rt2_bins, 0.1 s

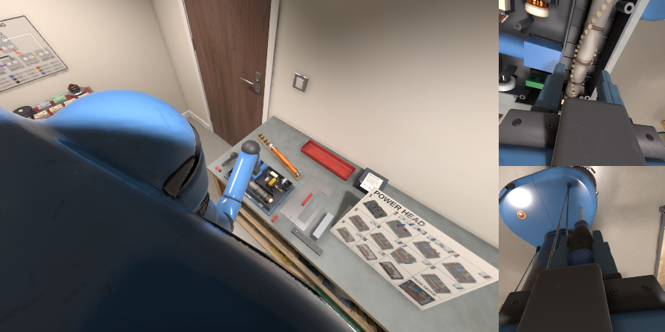R 139 -220 797, 0 0 -100, -9 -100 0, 30. L 420 368 937, 1 0 -100, -99 -12 -1, 46. Base. Head 44 56. Camera 81 49 1728, 40 39 -83, 69 -72 0

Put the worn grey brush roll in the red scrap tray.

0 128 128 128 128 128 128 255 127 123 121 129 129 120 130 128 128 128 128 128
